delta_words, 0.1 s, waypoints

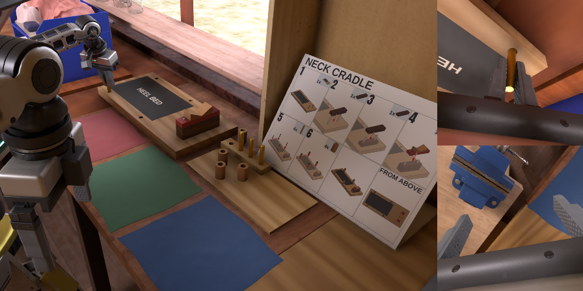R -191 362 358, 0 100 0, 8 0 100, 110. L -365 564 1220, 10 97 24, -92 0 39, 11. Base. Camera 1517, 1 56 83, 100 -1 0

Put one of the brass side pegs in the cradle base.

R right 0 L down 10 close 11 B500500500
